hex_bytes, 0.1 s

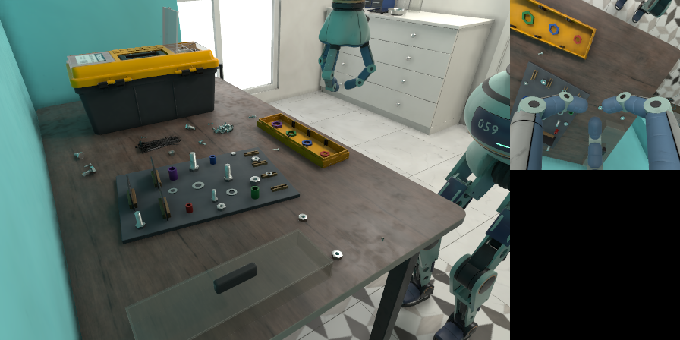R 169 226 675, 1 100 1, 41 0 -91, 22, tips 0 -19 133, 16 9 132, -16 9 132. Base. Camera 453, -1 53 85, 100 1 0

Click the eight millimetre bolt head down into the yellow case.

8018008A480080C800D7A800800800800800800800800800800800800
